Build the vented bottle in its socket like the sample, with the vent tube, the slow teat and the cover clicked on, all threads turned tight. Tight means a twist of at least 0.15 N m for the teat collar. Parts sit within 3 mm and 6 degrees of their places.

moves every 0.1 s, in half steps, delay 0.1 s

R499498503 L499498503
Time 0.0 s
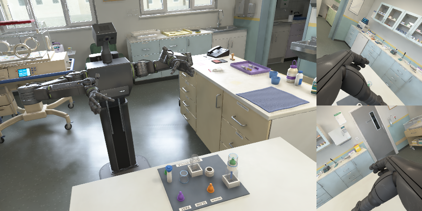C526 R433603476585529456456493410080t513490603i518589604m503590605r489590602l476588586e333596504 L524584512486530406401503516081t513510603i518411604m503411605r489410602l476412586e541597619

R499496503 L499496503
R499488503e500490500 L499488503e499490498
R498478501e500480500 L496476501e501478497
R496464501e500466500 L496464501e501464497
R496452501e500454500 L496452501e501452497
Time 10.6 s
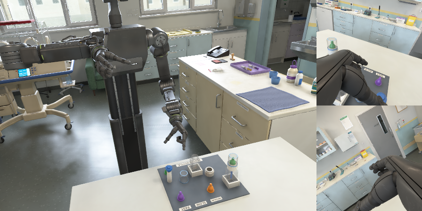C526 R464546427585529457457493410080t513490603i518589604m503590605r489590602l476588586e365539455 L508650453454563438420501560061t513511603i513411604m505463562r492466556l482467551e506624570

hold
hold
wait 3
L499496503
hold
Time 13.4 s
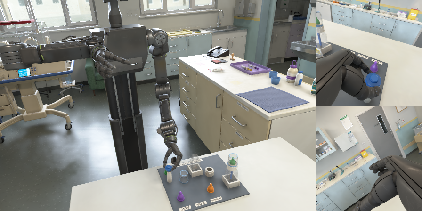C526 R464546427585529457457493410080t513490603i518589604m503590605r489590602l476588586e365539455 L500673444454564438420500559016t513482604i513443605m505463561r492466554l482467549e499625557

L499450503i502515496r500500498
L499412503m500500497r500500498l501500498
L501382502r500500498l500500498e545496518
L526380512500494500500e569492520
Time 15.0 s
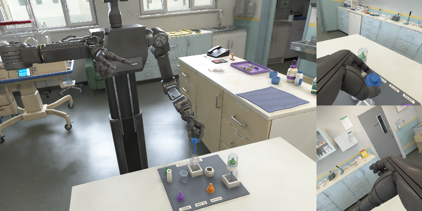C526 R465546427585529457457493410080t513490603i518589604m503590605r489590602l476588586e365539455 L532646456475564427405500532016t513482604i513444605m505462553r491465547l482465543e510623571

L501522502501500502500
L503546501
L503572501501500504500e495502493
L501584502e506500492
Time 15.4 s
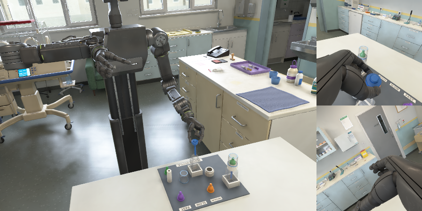C526 R465546427585529457457493410080t513490603i518589604m503590605r489590602l476588586e365539455 L532649456475564427405499531016t513482604i513444605m505462553r491465547l482465543e509623570

L501582504e505500490
L499570504
L499550504
L499534503t501489497i501511497r500499500
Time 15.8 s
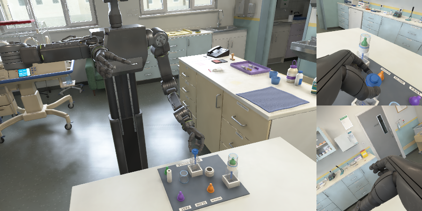C526 R465546427585529457457493410080t513490603i518589604m503590605r489590602l476588586e365539455 L532662456474564427405498531016t513482604i513444605m505462553r491465547l482465543e509623569

L501518502t500496499i500504499
L501510502t500501500i500499500r500501500
Lt500501500r500501500
Lt500502500i500498500
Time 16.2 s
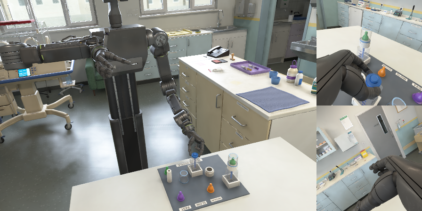C526 R464546427585529457457493410080t513490603i518589604m503590605r489590602l476588586e365539455 L532667456475564427405498531018t513483604i513443605m505462553r491464547l482465543e508624568

Lt500502500i500498500
Lt500505500i500493500m500500501r500500501l500501501
Li500493500m500501505r500500503
Lt500502500i500494500r500499504l500502504
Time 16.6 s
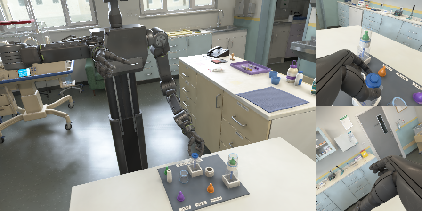C526 R465546427585529457457493410080t513490603i518589604m503590605r489590602l476588586e365539455 L533667456475564427405498531023t513486604i513439605m505462553r492465547l482465543e508624568

Lm500500505r500501505
L501484508m500500505r500500503l501501503
L505460520l501500504
L488448532500504500500t500496500i500503500m500501503r500500503
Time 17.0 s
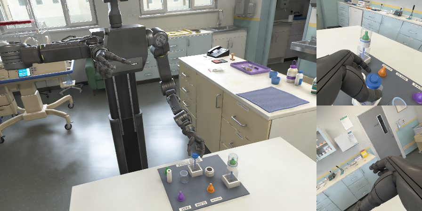C526 R465546427585529457457493410080t513490603i518589604m503590605r489590602l476588586e365539455 L533667456475564427405498531027t513488604i513434605m505463559r492466552l482467547e508624568

L454452544501514497500t500491499i500508499m500500501r500501502l500500501
L412480546503522497500t500496500i500504500m500500501r500501502l500500501
L379514543503528497500t500496500i500504500e479492548
L370548529503530497500t500500501i499500500r500500501
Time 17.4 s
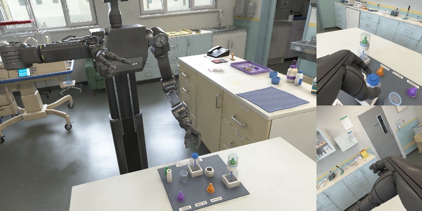C526 R465546427585529457457493410080t513490603i518589604m503590605r489590602l476588586e365539455 L527660462471565430407499537018t513482604i513439605m505463562r492466555l482467549e509622576

L380574515503528497500t500498500i500503500
L406584500501522497500t500493499i500508499m500500498r500500499l500500499
L441582489501514497500t500497500i500502500m500500501r500499500l501500500
L468562488t500501500i500499500m500500501r500500501l500500501
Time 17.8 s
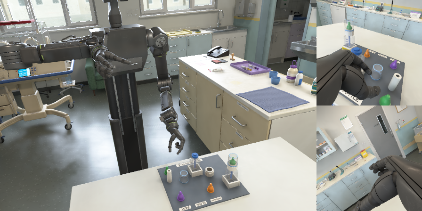C526 R464546427585529457457493410080t513490603i518589604m503590605r489590602l476588586e365539455 L506670466462567436414500551015t513480604i513442605m505463562r492466555l482467550e502622578

L488536491r500500501l500500501
hold
Li500499500
hold
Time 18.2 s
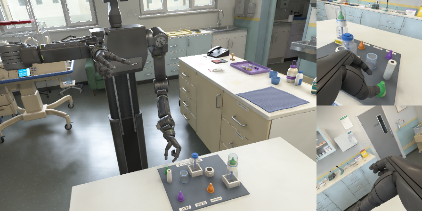C526 R464546427585529457457493410080t513490603i518589604m503590605r489590602l476588586e365539455 L502678464461567437415500553016t513481604i513441605m505463563r492466556l482467550e497623574

hold
L492514488
L484528474t500495499i500504499m500500499r500500499l500500499
L480536467t500498500i500501500m500500499
L478534469t500498500i500501500
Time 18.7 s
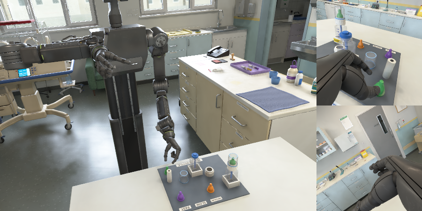C526 R465546427585529456457493410080t513490603i518589604m503590605r489590602l476588586e365539455 L501680462461567437415500553015t513480604i513441605m505463563r492466556l482467550e495624571

L484522480t500495499i500504499m500500499r500500499
Lt500497500i500503500m500500501r500500501
L499502498t500497501r500500501
Lt500498501i500501501
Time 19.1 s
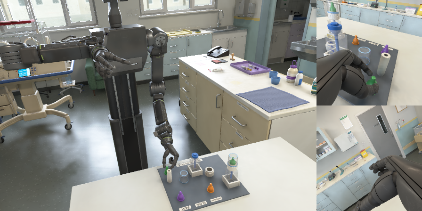C526 R464546426585529457457493410080t513490603i518589604m503590605r489590602l476588586e365539455 L498685457461567437415500553009t513476604i513445604m505463561r492466555l482467550e490624565

L501500502t500497501i500503501
Lt500495500
Lt500495500i500505500
Lt500494500i501506500
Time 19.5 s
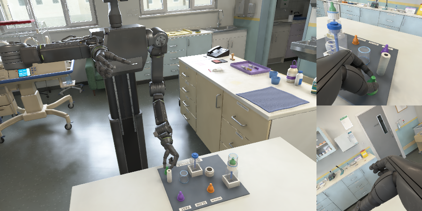C526 R464546427585529457457493410080t513490603i518589604m503590605r489590602l476588586e365539455 L498685457461567437415500553005t513473605i513447606m505463563r492466556l482467550e490624565

Lt500495500i501506500
Lt500497499i500503499
Lt501493497i501507497m500500498r500500499
L501484502t501489495i502511495m500500497r500500497l501500498
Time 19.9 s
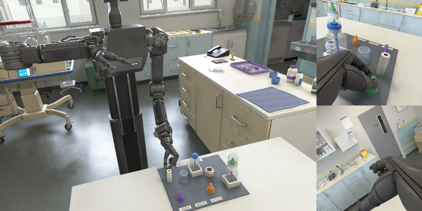C526 R464546427585529457457493410080t513490603i518589604m503590605r489590602l476588586e365539455 L498685457461567437415500553000t513470605i513450606m505463563r492466556l482467550e490624565

L501458502t501488495i502512495
L503426501t501488496m500500497e543500531
L501398502m500500497r500500498l501500498
L507380502r500500498e565496532
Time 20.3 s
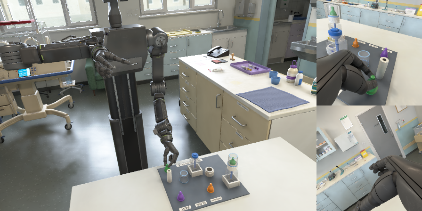C526 R464546427585529457457493410080t513490603i518589604m503590605r489590602l476588586e365539455 L499680457461568437415500553000t513469604i514451605m505463560r492466553l482467548e493624568

L518372502499498503500m500500497r500500498l500500498e564494524
L547388502498492501500e564494513
L585416499498486501500m500500497r500500498l500500498e558494503
L616452497500480500500e554494496
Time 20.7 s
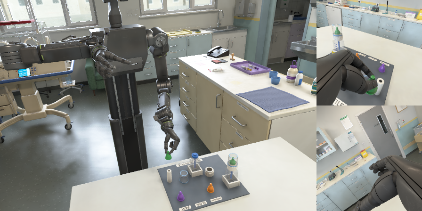C526 R464546427585529457457493410080t513490603i518589604m503590605r489590602l476588586e365539455 L502660457462567437414500552000t513469604i513451605m506463556r492466551l482467546e503624572

L633482497500476500500e549494489
L626500497500476500500t502488496m500499498r500499498l500499499
L608506499500480500500
L574504499500486500500
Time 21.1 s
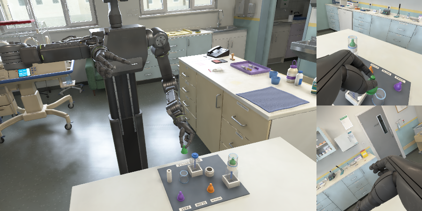C526 R465546427585529457457493410080t513490603i518589604m503590605r489590602l476588586e365539455 L522654456470567433409500541000t513469604i513451605m506463554r492466549l482467544e512623571

L540502500
hold
Lr499499499l500499499
hold
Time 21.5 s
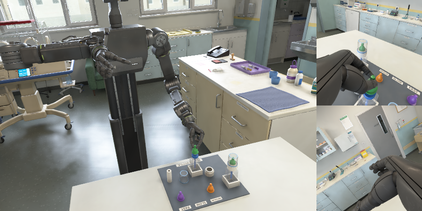C526 R465546427585529457457493410080t513490603i518589604m503590605r489590602l476588586e365539455 L532655456474567431406500535000t513469604i513451605m506462553r492466548l482466544e515622570

hold
L498506501499500498500
L498512501
L498516501
L499516503t501491497i501509497r500499500
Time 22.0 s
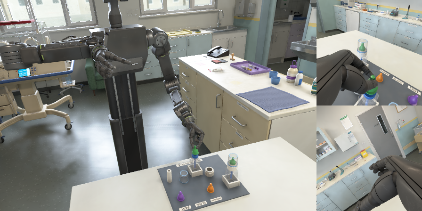C526 R465546427585529457457493410080t513490603i518589604m503590605r489590602l476588586e365539455 L532656456474568431406500535000t513469604i513451605m506462553r491465547l482465543e514622570

L499512503t500497499i500503499
Lt500501500i500499500r500501500
Lt500501500i500499500r500501500
Lt500502500i500498500
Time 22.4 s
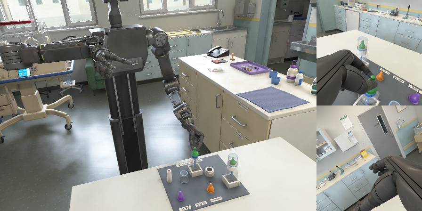C526 R465546427585529457457493410080t513490603i518589604m503590605r489590602l476588586e365539455 L532658456474568431406501535001t513469604i513450605m506462553r491464547l482465543e513623569

L501500502t500502500i500498500
Lt500507500i500495500m500500501r500500501l500500501
Lm500499503l501502502
Lm500500504r500501505l500501504
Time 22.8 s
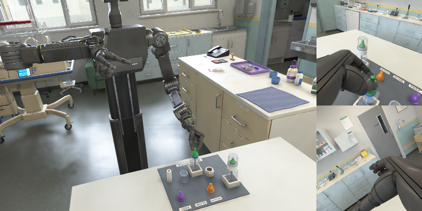C526 R465546427585529457457493410080t513490603i518589604m503590605r489590602l476588586e365539455 L532659456474568431406500535005t513472604i513447605m506462553r491465547l482465543e513623569

Lm500500505r500501504l500501503
L502492506508508497500t500505500i499496500
L507482513518524491500r500500502l501501504
L513476519531540485500t500505500i500496500m500500502
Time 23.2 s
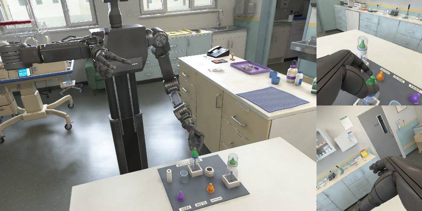C526 R464546427585529457457493410080t513490603i518589604m503590605r489590602l476588586e365539455 L532658456474568432407500536013t512478604i513443605m506462558r492466552l482467546e514622570

L519476519539554478500t500506500i500494500r500500502
L527496510543562472500t500504500i500496500r500500502
L537524491543566466500t500507500i500493500m500501503
L546548475542566462500t500503500i500497500
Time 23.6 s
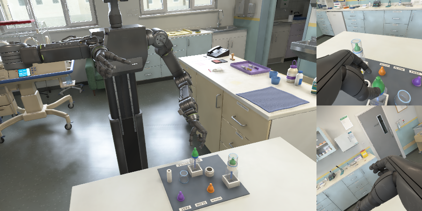C526 R465546427585529457457493410080t513490603i518589604m503590605r489590602l476588586e365539455 L534656459468583454420501559022t512484604i513436605m506462560r492466554l482468550e535614568

L551560465538564457500t500508500i500493500r500500501
L552564462533564454500t500503500i500497500
L550568463527564452500t500508500i500493500
L540570471522558456500t500503500i500497500
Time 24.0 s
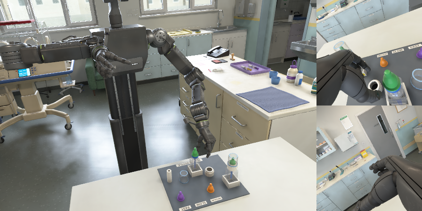C526 R465546427585529456457493410080t513490603i518589604m503590605r489590602l476588586e365539455 L542666454478596486448501585031t512491605i513430605m506463562r492466555l482468550e547606554

L526568482514546463500t500504500i500496500
L510552492508530476500
L502530499
hold
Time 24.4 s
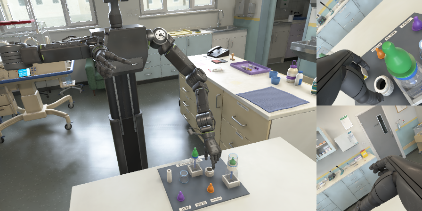C526 R465546427585529456457493410080t513490603i518589604m503590605r489590602l476588586e365539455 L548678451498600500474500597038t512495605i512426606m506463563r492466555l482468550e547604543

L499502503499500498500
hold
hold
L498498501
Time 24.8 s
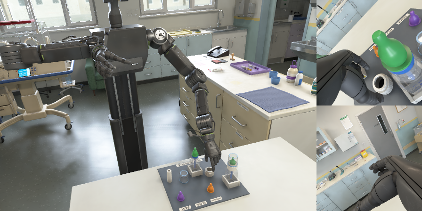C526 R465546427585529457457493410080t513490603i518589604m503590605r489590602l476588586e365539455 L548679451500600500476500597038t512495605i512425606m506463563r492466555l482468550e546604542

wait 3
L498498501
hold
hold
Lt501501500i500499500
Lt501504500i502495500m499500509
Lt500509500i504490500m498492527
Lt500512499i505488499m499468540
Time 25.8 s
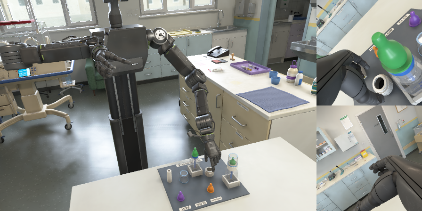C526 R465546427585529457457493410080t513490603i518589604m503590605r489590602l476588586e365539455 L548679451500600500476500597042t513498605i513422606m505464568r492466555l482468550e546604542

Lt500511498i506491498m500448532
Lt500507499i504495499
Lm502474502
hold
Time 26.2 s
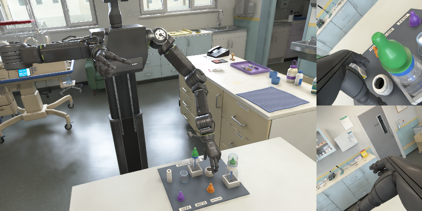C526 R465546427585529457457493410080t513490603i518589604m503590605r489590602l476588586e365539455 L548679451500600500476500597081t513510603i520411604m505415606r492466555l482468550e546604542

hold
Lm500499500
L499502503t500496501i500505501m500504500
L499508503t500490502i500503501m500503500
L499512503t500494501i500501500m500502500
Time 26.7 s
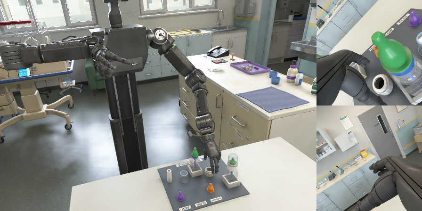C526 R465546427585529457457493410080t513490603i518589604m503590605r489590602l476588586e365539455 L548680451500600500476500597081t512509604i520414605m506412605r492466555l482468550e546604542

L499514503t500495500i500504500m500505500
L499518503t500496500i500510500m500511500
L499522503t500496500i500506500
L499530503t500495500i500505500m500510500
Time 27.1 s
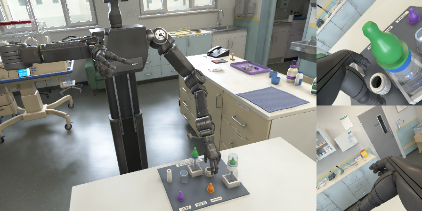C526 R465546427585529457457493410080t513490603i518589604m503590605r489590602l476588586e365539455 L548683451500600500476500597068t513501605i520421605m506421605r492466555l482468550e545605541

L498536501t500495500i500505500m500505500
L501534502t500491500i500511500m500508500
L499522503t500488500i500512500m500512500
L499510503t500489500i500512500m500511500
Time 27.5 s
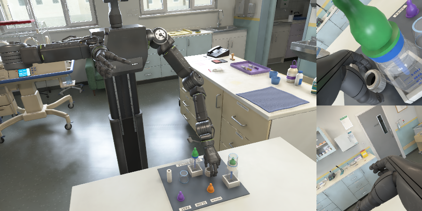C526 R465546427585529456457493410080t513490603i518589604m503590605r489590602l476588586e365539455 L548688451500600500476500597051t513494605i520429605m505430605r492466555l482468550e542607539

Lt500491500i500505500m500505500
Lt500502500i500505500
Lt501494499i500502500m500504499r500500499
Lt501486498i499506499m500508498r500500498l500500498
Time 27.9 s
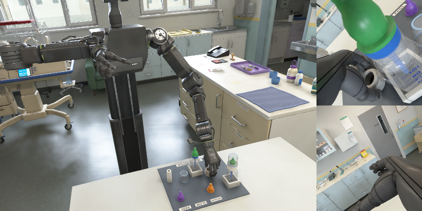C526 R465546427585529457457493410080t513490603i518589604m503590605r489590602l476588586e365539455 L548689451500600500476500597039t512489605i520437605m505436605r492466555l482468550e541607538

Ll501500498
Lt501484497i499507499m499509498r500500497l501500498
Li500508499l501500498
L501494502r500500498
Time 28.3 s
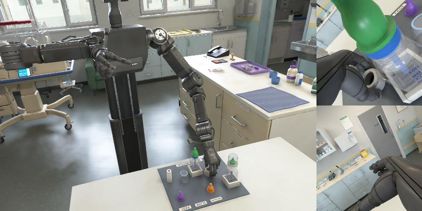C526 R465546427585529457457493410080t513490603i518589604m503590605r489590602l476588586e365539455 L548689451500600500476500597036t513486604i520437605m505438605r492466553l483468548e541607538

L501466502500498500500m500509498r500500498l500500498
L499430503500496500500e534480524
L499392503500494500500r500500498l500500498
L499368503500492500500t500483497r500500498
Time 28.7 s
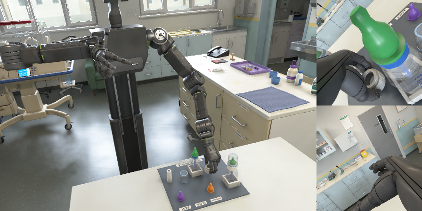C526 R465546427585529457457493410080t513490603i518589604m503590605r489590602l476588586e365539455 L548683451500600500475500597036t513487604i520438605m505438606r492467551l482468546e543606540

L499356503500490500500t500481496i499509498m500510497r500500498l500499498
L499352503500490500500t501479496m500511497r500499498
L498352501500490500500t501478495i498510498m500512496
L490360501500488500500t502478495l500499499
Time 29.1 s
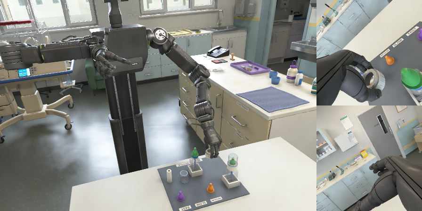C526 R465546427585529457457493410080t513490603i518589604m503590605r489590602l476588586e365539455 L548659451500600500470500595036t512487604i520438605m505438606r492466548l482467544e552600546

L457404511500472500500r500499499e509490495
L425460521500456500500
L409522524497452499500
L413562523492456496500
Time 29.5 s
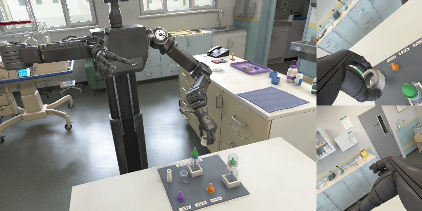C526 R465546427585529457457493410080t513490603i518589604m503590605r489590602l476588586e365539455 L541645453500600500454500589036t513487604i519438605m505438605r492465547l482466543e554597547

L438574518489472493500r499499500l500499500
L464566513487484492500
L486542509489496493500
L496522506
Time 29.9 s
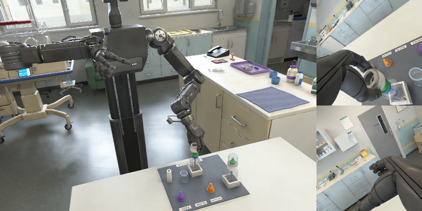C526 R464546427585529457457493410080t513490603i518589604m503590605r489590602l476588586e365539455 L531657455504600494440507580036t513487604i519438605m505438605r491464547l482465543e545607547

hold
hold
hold
hold
hold
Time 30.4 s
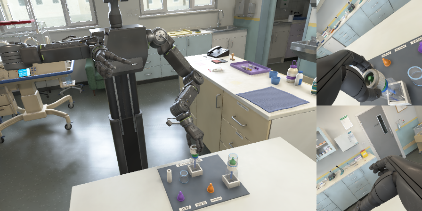C526 R465546427585529457457493410080t513490603i518589604m503590605r489590602l476588586e365539455 L531658455505600492440509580036t513487604i519438605m505438605r491464547l482465543e544608548

hold
L503498503
hold
hold
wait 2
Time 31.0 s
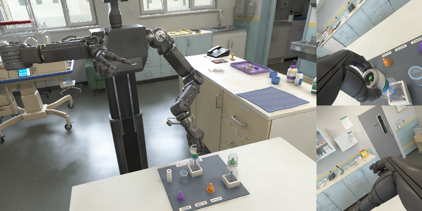C526 R465546427585529457457493410080t513490603i518589604m503590605r489590602l476588586e365539455 L532658455505600492440509580036t513487604i519438605m505438605r491464547l482465543e544608548

L496510501499498496500
L496520501500498494500
L498524501
L500518500
L499514503
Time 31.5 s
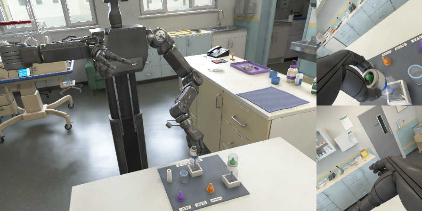C526 R465546427585529457457493410080t513490603i518589604m503590605r489590602l476588586e365539455 L532661455508599492440511579036t513487604i519438605m505438605r491464547l482465543e542609548

L497512503
L498512505
L498510505
L501508502
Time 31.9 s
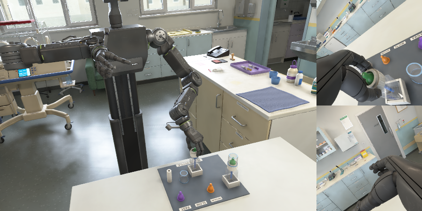C526 R465546427585529457457493410080t513490603i518589604m503590605r489590602l476588586e365539455 L531663455508599492440511579036t513487604i519438605m505438605r491464547l482465543e541610548

L502506499
L503504497503500503500
L503502497506500504500
L503502497512500509500
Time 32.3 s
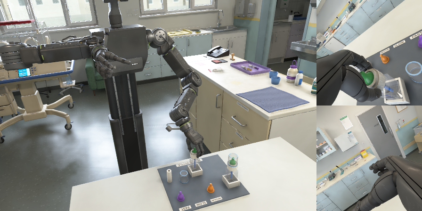C526 R465546427585529457457493410080t513490603i518589604m503590605r489590602l476588586e365539455 L532665455508599493440510579036t513487604i519438605m505438605r491464547l482465543e541610548

L502502499514500510500
L500502500512500509500
L499502503
hold
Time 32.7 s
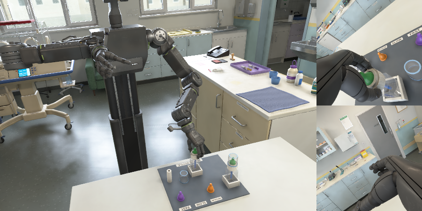C526 R465546427585529457457493410080t513490603i518589604m503590605r489590602l476588586e365539455 L532666455503600500440502580036t513487604i519438605m505438605r491464547l482465543e541609545

Lt500478495
L501500502
hold
hold
hold
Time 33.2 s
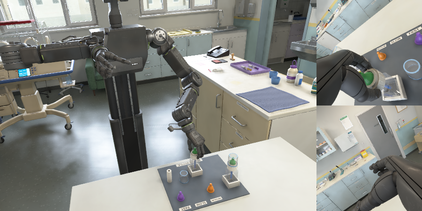C526 R464546427585529457457493410080t513490603i518589604m503590605r489590602l476588586e365539455 L532666455502600501440501580036t512486604i519438605m505438605r491464547l482465543e541609545

L499500503500526500500e522482503
L499500503500556500500
L499500503500590500500
L499502503501614502500
